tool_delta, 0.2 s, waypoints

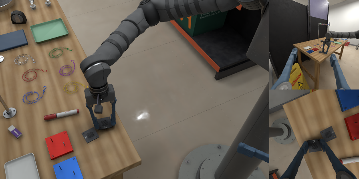R -113 843 538, 4 98 -18, -97 0 -25, 45. L 256 610 252, -95 8 32, 32 16 93, 124. Camera 867, 0 77 64, 100 0 0

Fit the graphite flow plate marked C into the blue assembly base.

R501500497500501501492 L500500500
